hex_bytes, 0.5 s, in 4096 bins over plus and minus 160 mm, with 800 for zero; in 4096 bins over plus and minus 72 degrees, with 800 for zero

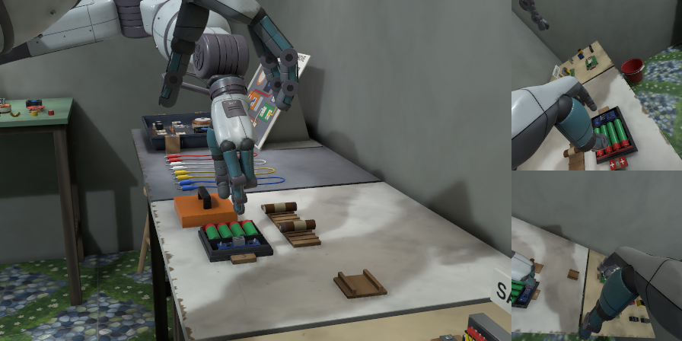R -38 103 730, 0 100 0, 100 0 -3, 119, tips 21 -14 152, 30 130 154, 6 130 155. L -43 304 942, 0 100 -1, -34 1 94, 40, tips 22 -16 154, 21 -99 155, 9 -55 93. Camera 395, 0 27 96, 100 1 0

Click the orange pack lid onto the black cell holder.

7FC800800800800801000800800800800800800800800800822E647F87F67FB87A6A97FE8DF8007FA729802800800800
